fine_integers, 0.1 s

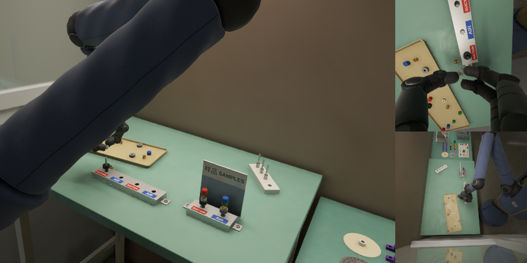R 497 -489 82, 2 0 -100, -46 89 -1, 5, tips 0 -16 158, 15 14 160, -15 10 159. Base. Camera -394 -479 501, 88 -30 -37, -28 -95 9
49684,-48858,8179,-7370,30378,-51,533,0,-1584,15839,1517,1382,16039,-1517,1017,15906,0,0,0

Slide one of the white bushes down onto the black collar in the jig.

47690,-48092,8152,-10804,29460,-62,0,0,-1326,15692,1517,991,15879,-1517,1074,15915,-1,-6,-3
